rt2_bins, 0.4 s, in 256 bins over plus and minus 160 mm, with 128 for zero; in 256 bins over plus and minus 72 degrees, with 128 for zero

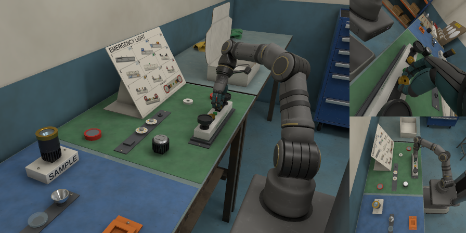R 368 -271 846, 0 -1 -100, 12 99 -1, 18, tips 13 24 104, 20 55 105, 6 55 105. Base. Camera 59 757 1357, 38 -80 -47, -90 -44 1

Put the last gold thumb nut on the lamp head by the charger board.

0 128 128 128 128 128 51 246 128 128 128 128 128 128 128 128 128 128 128 128
